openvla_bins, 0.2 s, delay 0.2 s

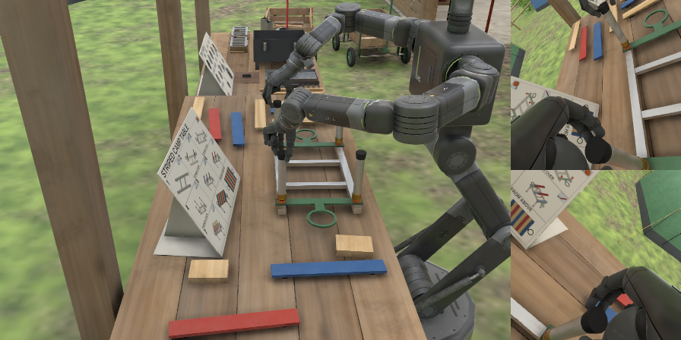R 82 -239 1820, 1 86 51, -99 8 -11, 34, tips 15 23 125, 24 71 126, 6 72 125, -10 41 60, -22 39 55. L 81 -46 1492, 1 87 49, 42 44 -79, 34, tips 15 -22 124, 24 -72 126, 6 -72 125, -10 -42 59, -22 -41 54. Base. Camera 1717, -1 -86 -51

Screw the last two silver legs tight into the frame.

128 128 128 128 83 102 90 128 128 128 128 128 128 128 128 128 128 128 128 128 128 129 128 128 128 128 83 102 89 128 128 128 128 128 128 128 128 128 128 128 129 128 128 128 128 128 128
